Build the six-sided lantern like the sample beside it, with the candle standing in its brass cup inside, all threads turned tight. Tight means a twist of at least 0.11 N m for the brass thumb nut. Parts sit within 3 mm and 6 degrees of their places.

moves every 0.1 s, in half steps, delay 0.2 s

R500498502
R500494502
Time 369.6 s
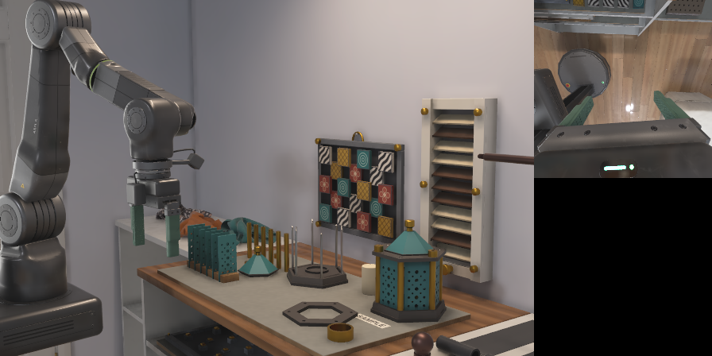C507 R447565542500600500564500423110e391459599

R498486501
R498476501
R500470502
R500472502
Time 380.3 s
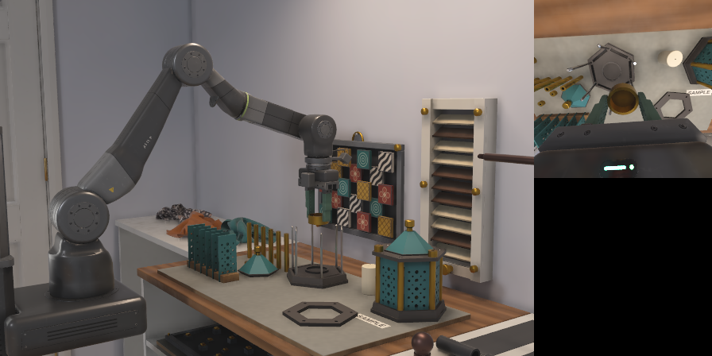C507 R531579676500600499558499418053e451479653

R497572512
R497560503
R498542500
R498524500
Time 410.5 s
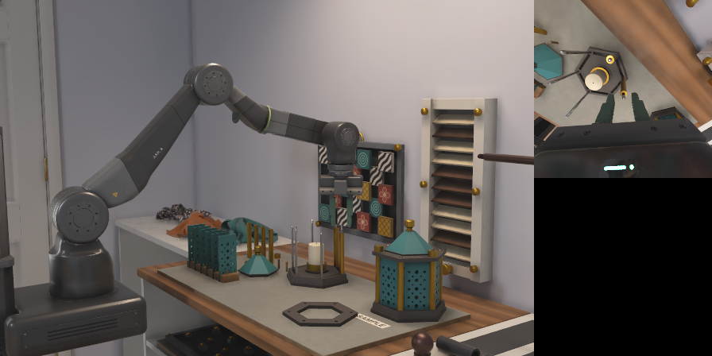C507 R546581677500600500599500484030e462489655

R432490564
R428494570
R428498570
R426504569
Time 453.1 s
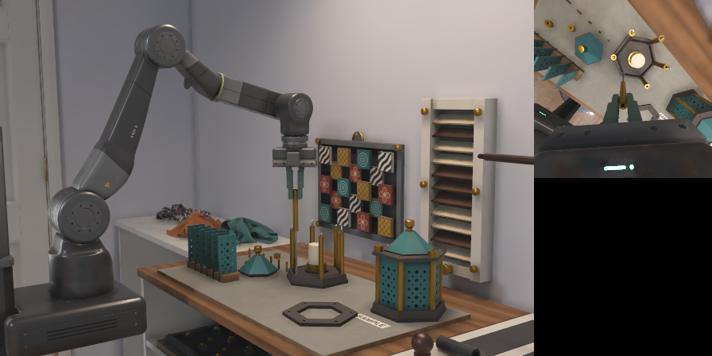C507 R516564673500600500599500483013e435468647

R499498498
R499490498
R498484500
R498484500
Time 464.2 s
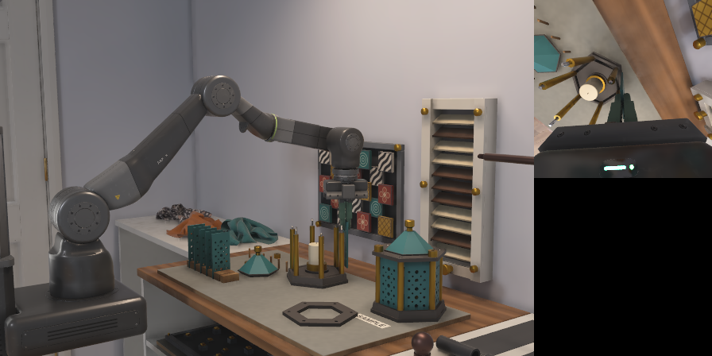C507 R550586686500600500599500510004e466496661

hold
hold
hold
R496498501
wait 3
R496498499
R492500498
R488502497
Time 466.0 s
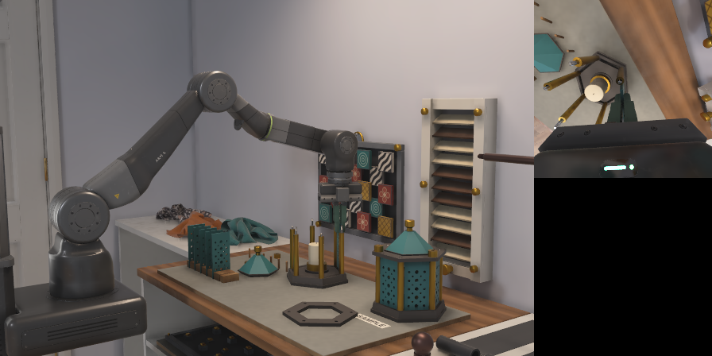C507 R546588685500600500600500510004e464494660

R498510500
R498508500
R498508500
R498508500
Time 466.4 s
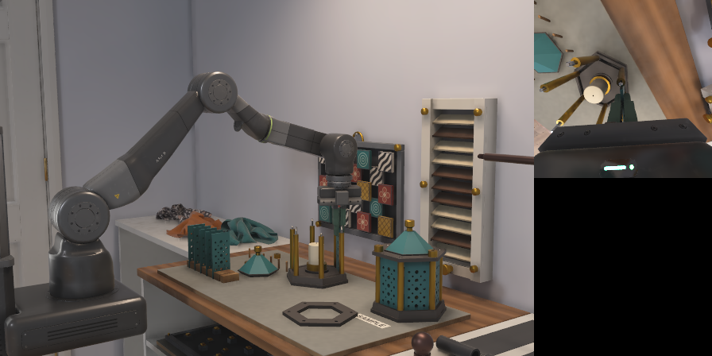C507 R546591685500600500599500510004e464494661

R498508500
hold
hold
hold
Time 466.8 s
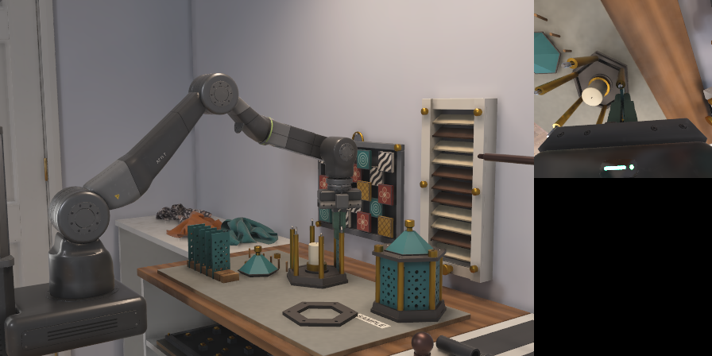C507 R546593685500600500599500510004e465495661

R498498500500500498519
hold
hold
hold
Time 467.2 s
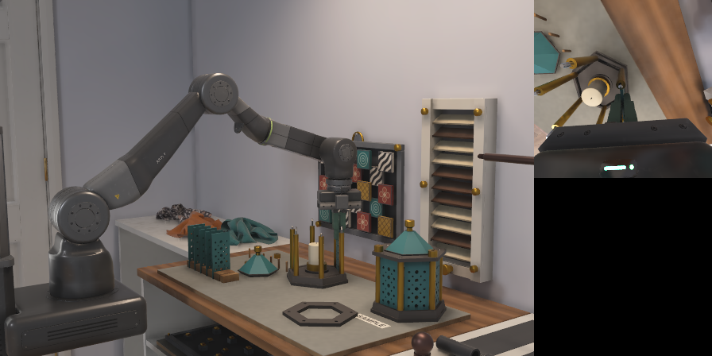C507 R546593685500600500600500510004e465495661

hold
hold
R498494500
R498482500
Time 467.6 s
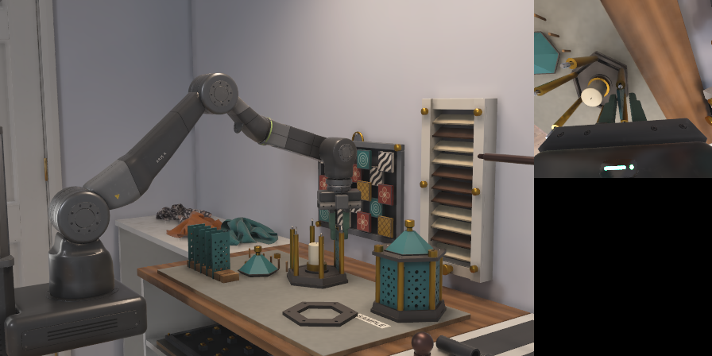C507 R546593685500600500599500510023e465495661

R496468499
R494456499
R482454500500506500500
R454466504500518500500
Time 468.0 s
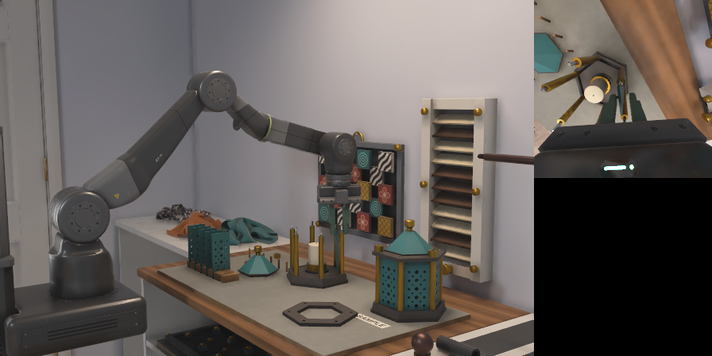C507 R545588685500600500599500510023e464494660

R427476506500528500500
R407482509500536500500
R397488509500540502500
R393492508500540502500
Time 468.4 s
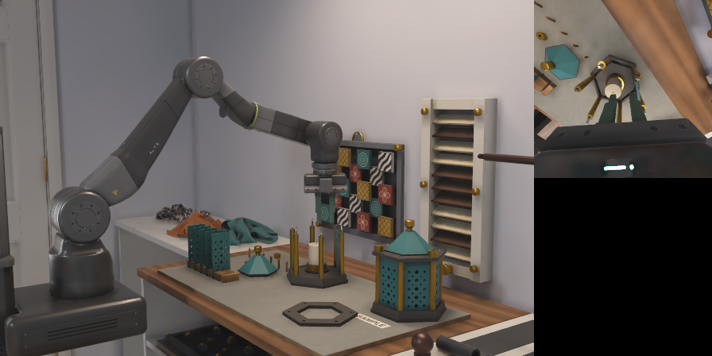C507 R534582686501600500600499494023e456485659

R393494508500542500500
R393494508500542500500
R393496508500542500500
R393498508501542502500
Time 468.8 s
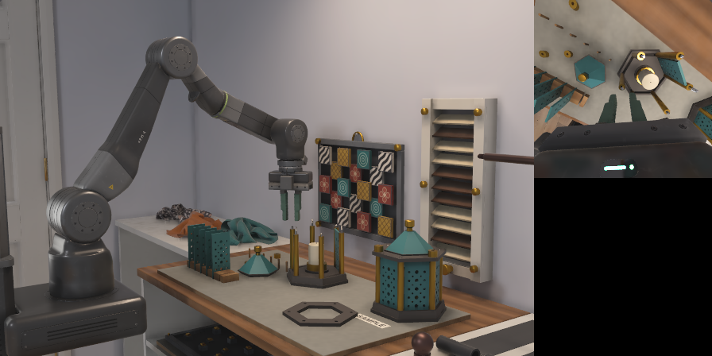C507 R511580688501600500593499463023e440474657

R393500508501540502500
R395500508500540500500
R397502509500540500500
R406504507500538502500
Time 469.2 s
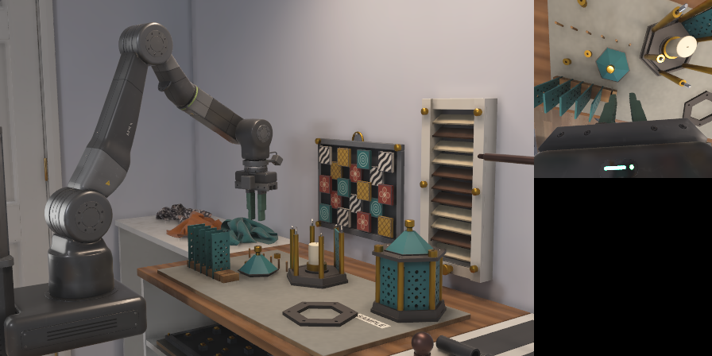C507 R488580690500600500577500436023e426466654

R421506504500532502500
R443512505502522500500
R465516502502514500500
R484518500
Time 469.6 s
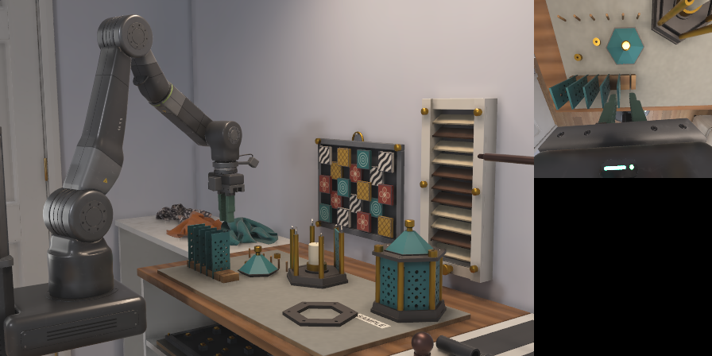C507 R469582692501600500558500418023e414461651

R494514499
R500506500
hold
hold
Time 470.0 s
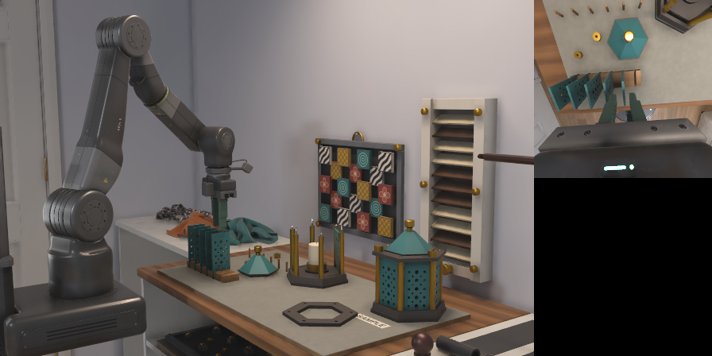C507 R465585692500600500554500416023e413461652

hold
hold
R500500498
hold
R500500498
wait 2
R499512498
R497526497
R499536498
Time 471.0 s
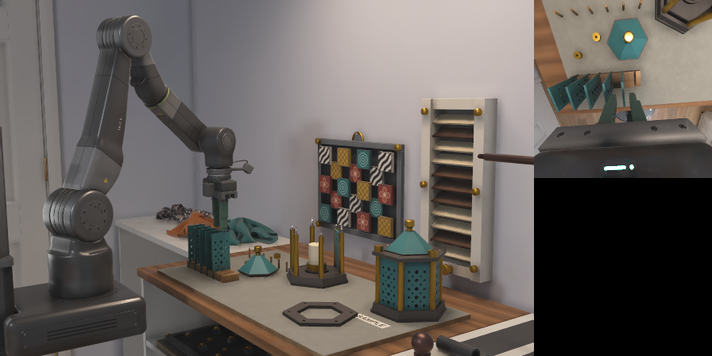C507 R466585692500600500554500416023e414461652

R499538498
R499530498
R499518498500500500500
hold
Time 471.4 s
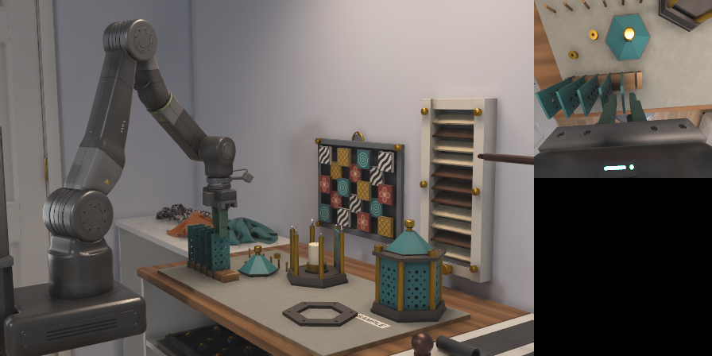C507 R465593692500600500554500416023e417464656

hold
hold
R500500500500500500478
hold
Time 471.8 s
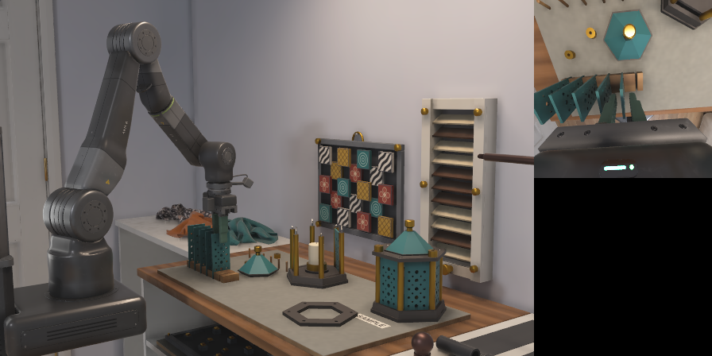C507 R465595692500600500554500416023e418464658

hold
hold
R499498498
hold
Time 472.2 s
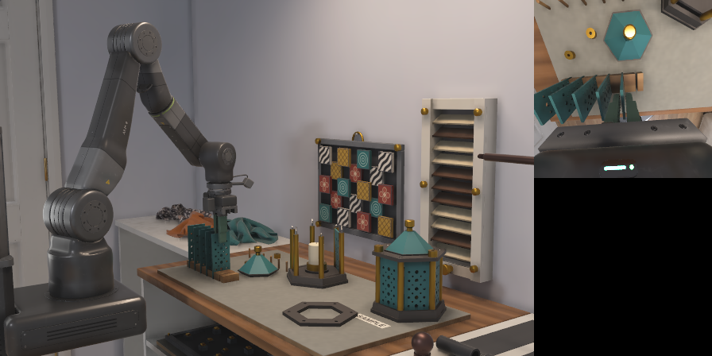C507 R466595692500600500554500416004e418465658

R499492498
R498480500
R498464500
R499450498
R511446498500504500500
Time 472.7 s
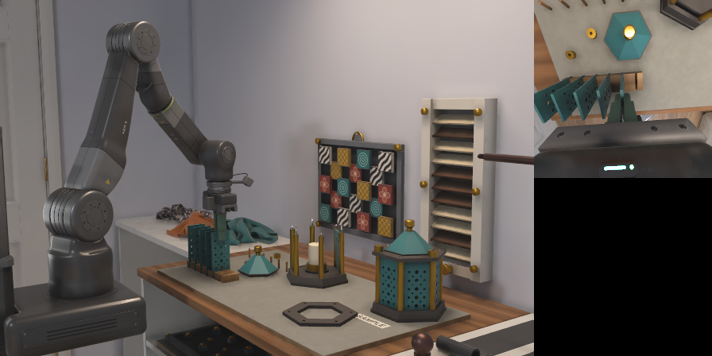C507 R465593692500600500554500416004e417464657

R529448501500512500500
R548448505500520500500
R568444508500526500500
R580442508500532500500
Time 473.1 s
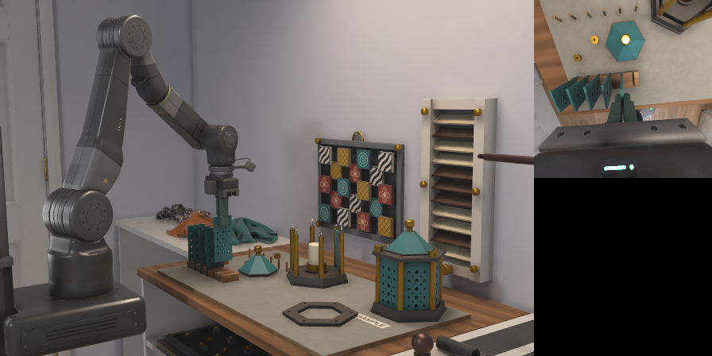C507 R468582692500600500551500414004e414461651

R585442507500534500500
R586444508500534500500
R586448508500534498500
R586450508500536498500
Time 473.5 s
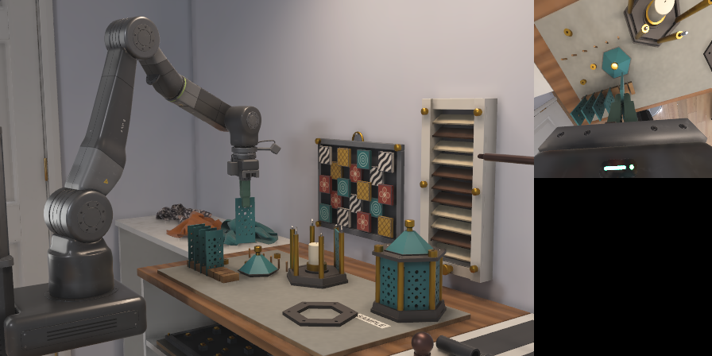C507 R485570694499600500530500405004e419463651

R588452508500536500500
R590454509500536500500
R590458509500536498500
R590462509500536498500
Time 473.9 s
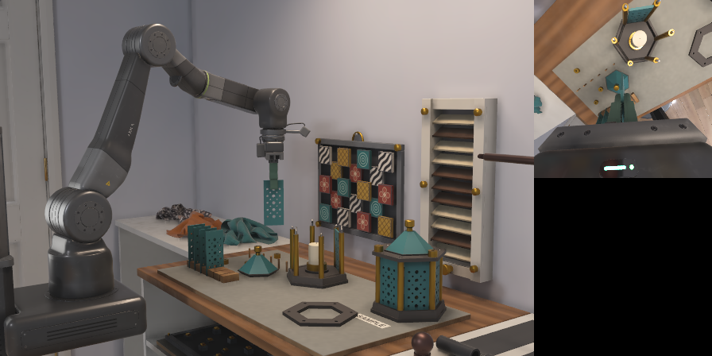C507 R505559696499600500503500400004e429467654

R590468509500536498500
R585484507500534500500
R574500507500530500500
R552522504500522498500
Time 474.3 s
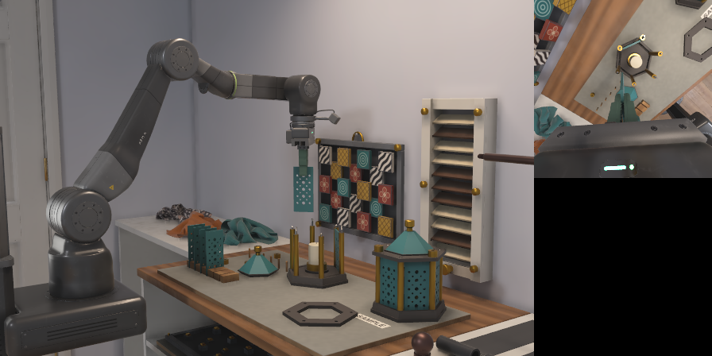C507 R525551698500600500475500403004e443476659

R526548502500512498500
R508570500
R502588500
R498592500
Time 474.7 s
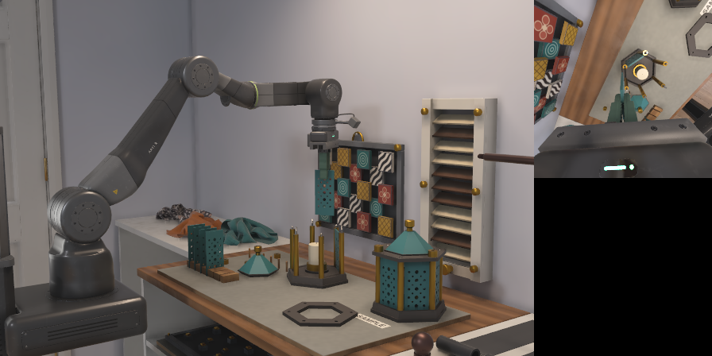C507 R538556699500600500459500409004e453485663

R496586499
R498572500
R498556500
R498540500
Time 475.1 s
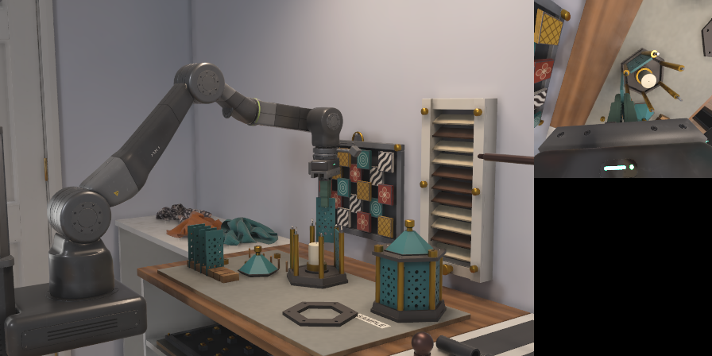C507 R538576700500600500459500409004e456489665

R497526497
R499512498
hold
R498498500
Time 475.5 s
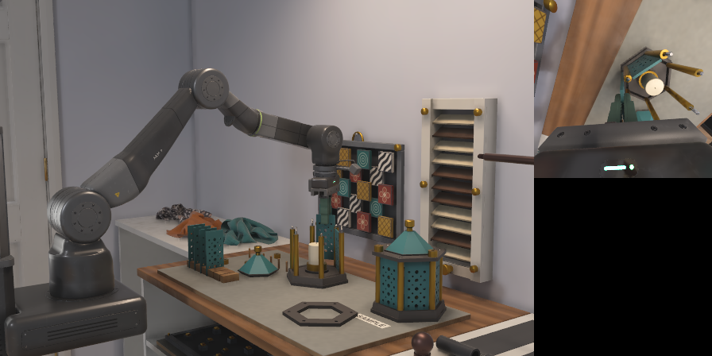C507 R538586700500600500459500409004e458492667

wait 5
R496498499
hold
hold
hold
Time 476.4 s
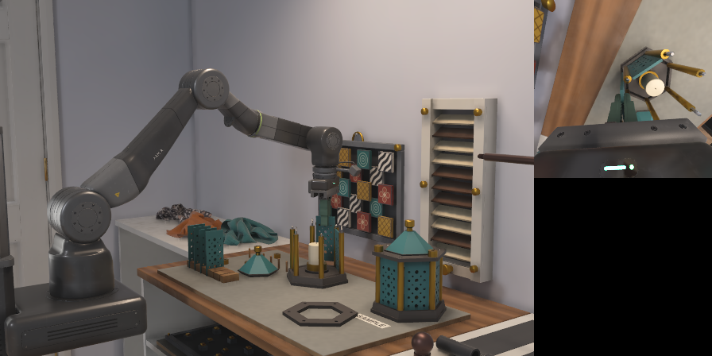C507 R538586700500600500459500409004e459492667

R499498498
R497500495
R496504491
R494504490
R496504491
R496504491
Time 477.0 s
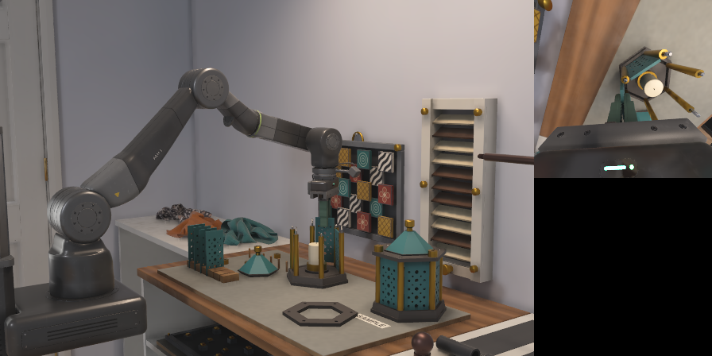C507 R537587698500600500459500409004e458492666

R496506493
R497506497
R499508498
R498508500
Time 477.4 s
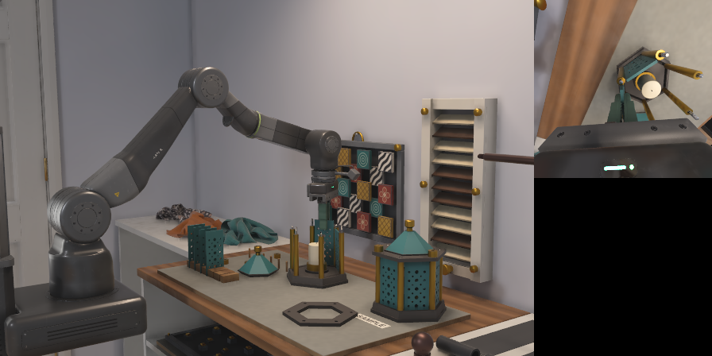C507 R537589697500600500459500409004e458491666

R498508500
R498510500
R499510498
R499508498
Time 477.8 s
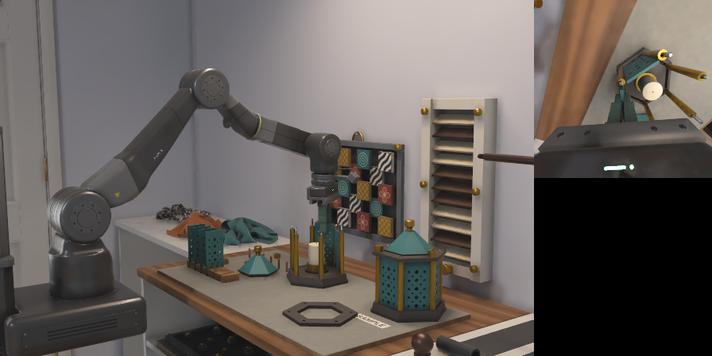C507 R537591697500600500459500409004e459492666

R498506500
hold
hold
hold
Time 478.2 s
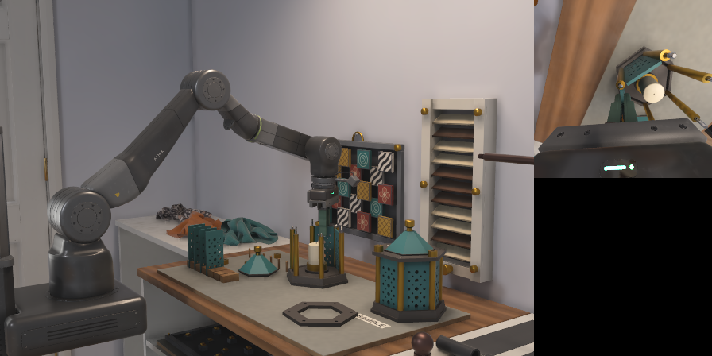C507 R537593697500600500459500409004e459493666

R499498498500500500519
hold
hold
R498498500
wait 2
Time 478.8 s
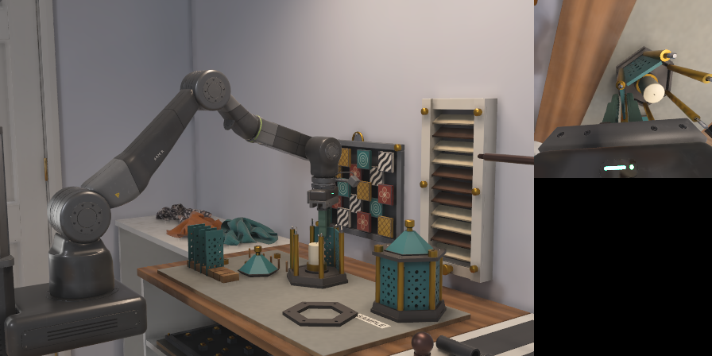C507 R537593697500600500459500409022e460493666

R498492500
R498482500
R496462499
R494442499
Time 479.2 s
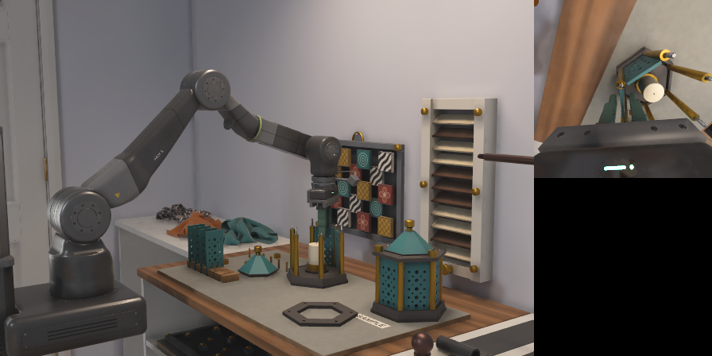C507 R537592697500600500459500409023e459493666

R480434499500492500500
R452442501500482500500
R426454501500474500500
R407468503500466500500
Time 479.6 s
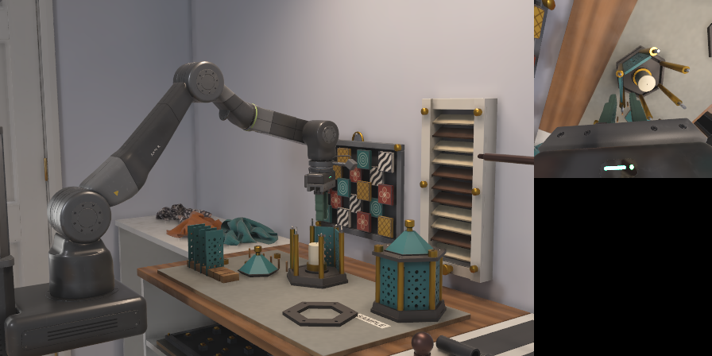C507 R534580697500600500463500407023e455488664

R399482503500462500500
R397492503500462500500
R397498503500462500500
R397502503500462502500
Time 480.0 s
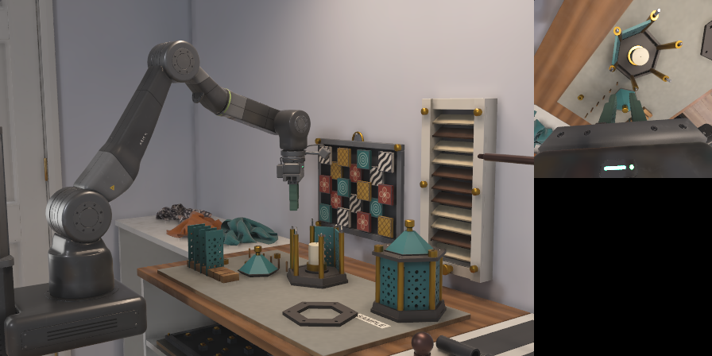C507 R513575698500600500488500401023e441476661

R397506503500462502500
R397510501500462500500
R399512501500462500500
R399514501500462502500
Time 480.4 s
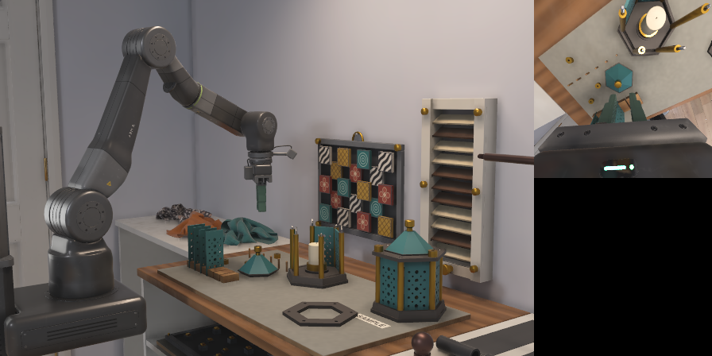C507 R491576699500600500518500402023e427467657

R405516503500464502500
R415516503500468500500
R432518501500476500500
R453522499500484500500
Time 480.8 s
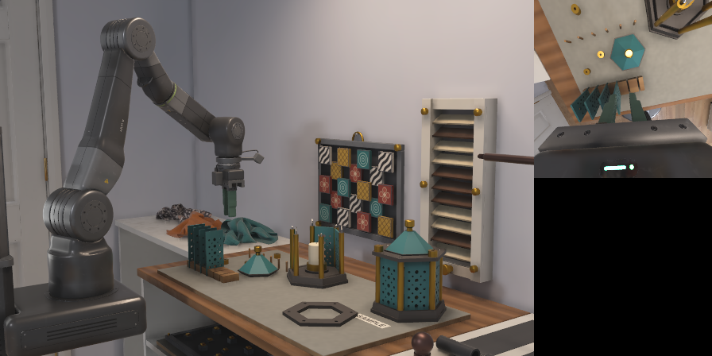C507 R470579700500600500544500410023e415462654

R473522500500490502500
R490518500
R499512498
R500504498502500500500
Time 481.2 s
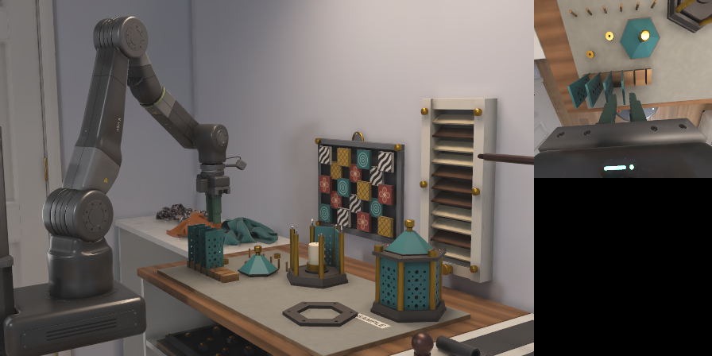C507 R461584700500600500554499416023e411461654

hold
R499498498
hold
hold
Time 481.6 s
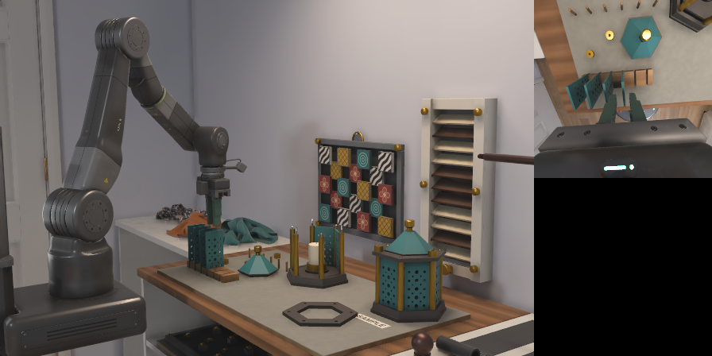C507 R461585700500600500554500416023e412462655

R499512498
R499526496
R499536496
R500538498
R500530500
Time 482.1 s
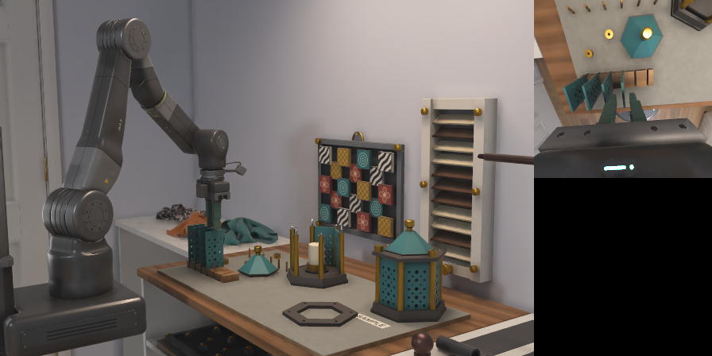C507 R460588700500600500554500416023e413463657

R499518498
R499508498
hold
hold
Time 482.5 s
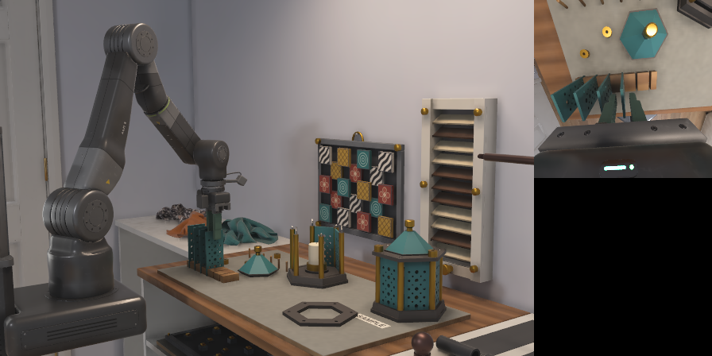C507 R461595700500600500554500416023e416465661

hold
R499498498500500500478
hold
hold
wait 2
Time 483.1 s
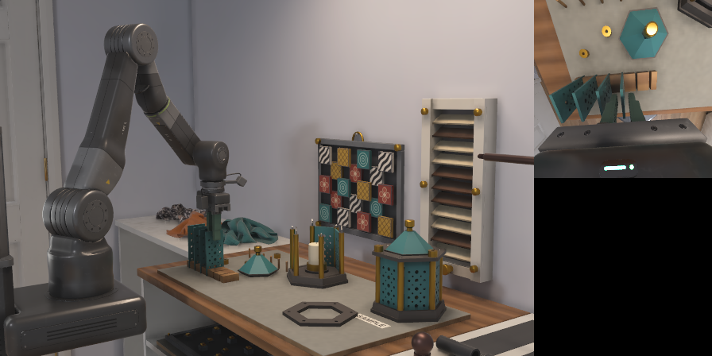C507 R461595700500600500554500416008e416465661

hold
R500492500
R500482500
R500462498
R500440498
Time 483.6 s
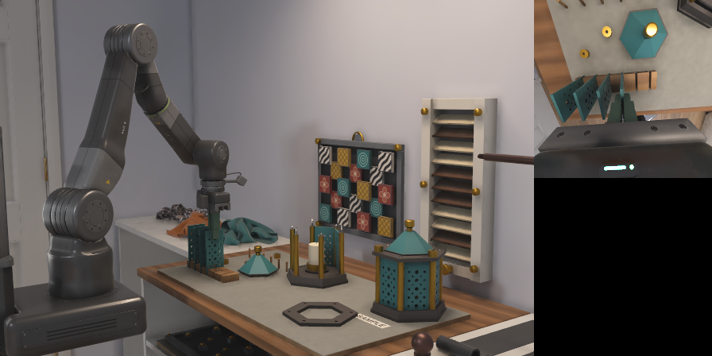C507 R461594700500600500554500416004e416465661

R512426493
R535424483
R555428476
R570436471500498500500
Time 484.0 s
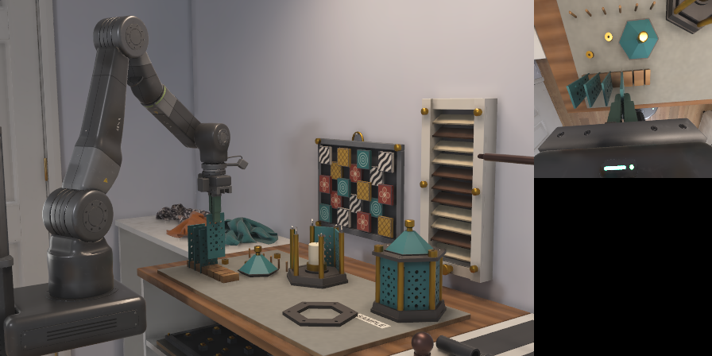C507 R463581699500600500554500416004e411461654

R579444469
R581450468
R584454466499498498500
R586458465
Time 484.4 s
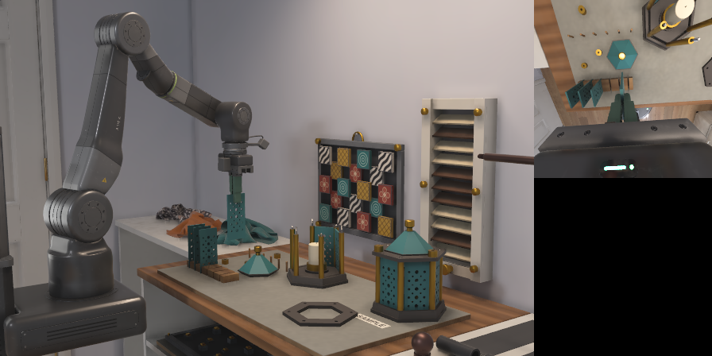C507 R479567693499600501555501417004e413460648

R586462465
R589464463500498500500
R589468463
R589470463
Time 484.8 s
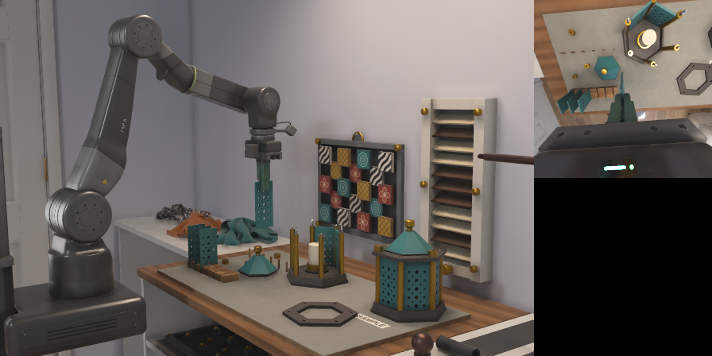C507 R498558685500600500556500417004e421462647

R591474464
R591478464500498498500
R589482463
R587488463
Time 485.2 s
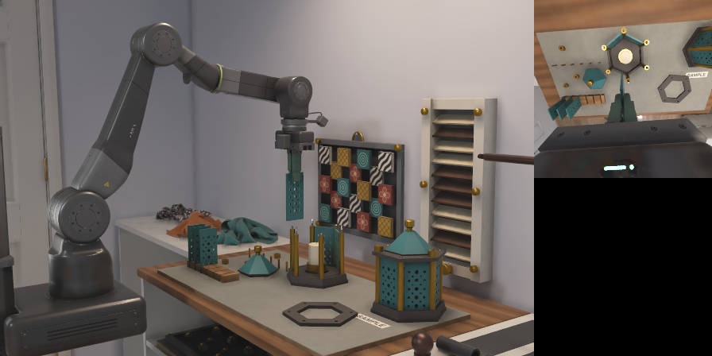C507 R518552677500600500557500418004e433467647

R580498467500498500500
R568510475
R545526482
R521544490
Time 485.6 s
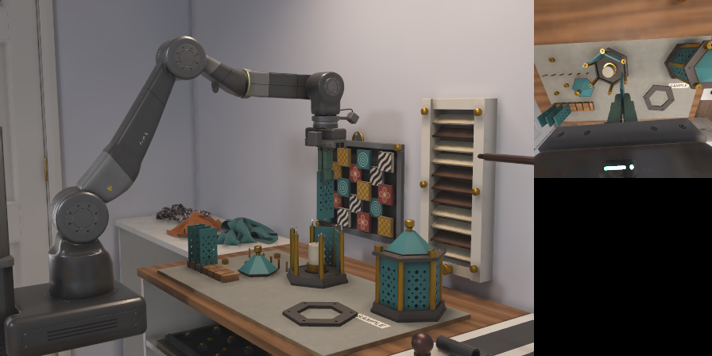C507 R537551669499600500558501419004e447474648

R505564497
R498584500
R498590500
R498586500
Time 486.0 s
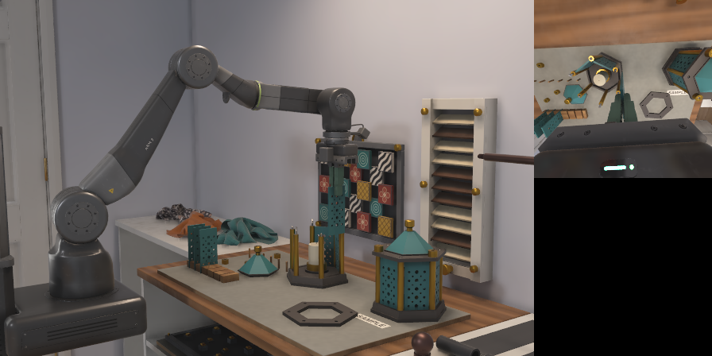C507 R542563667500600500558501419004e454480648

R496572499
R496556501
R498538501
R498524500
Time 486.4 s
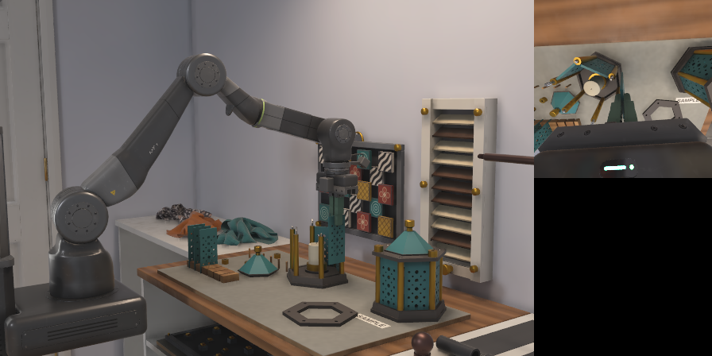C507 R542581667500600500558501419004e459484650

R498512500
hold
hold
R498498500
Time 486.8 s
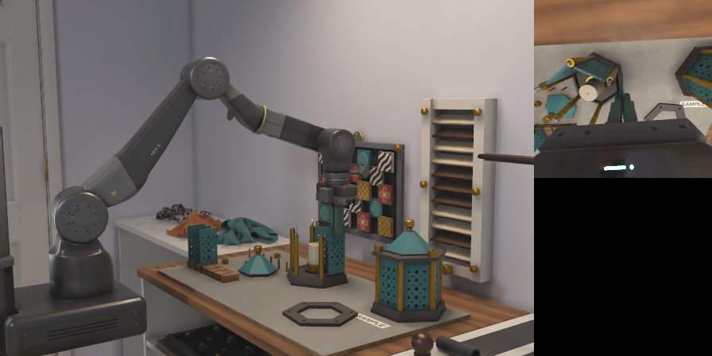C507 R542586668500600500558500419004e461486651

hold
R496500501
R493500504
R492500508
R492502508
R490504508
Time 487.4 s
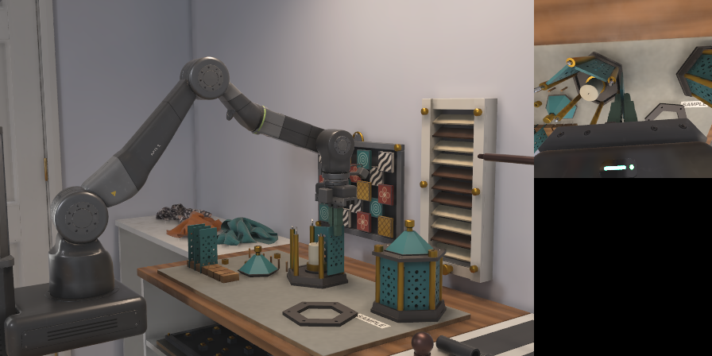C507 R541587668500600500558500418004e460486651

R490504508
R492502508
R492502506
R495506503
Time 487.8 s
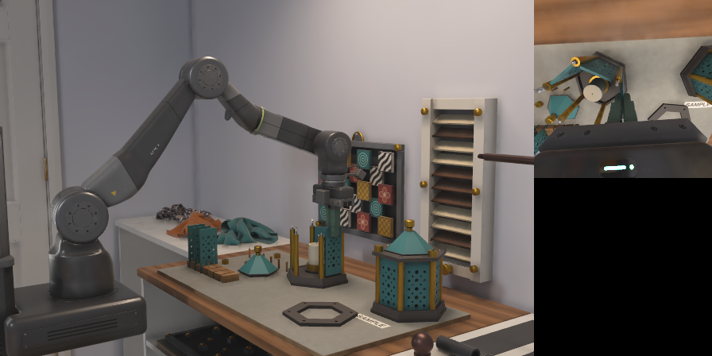C507 R540588670500600500558500419004e460486652

R498508500
R498510500
R498508500
R498508500
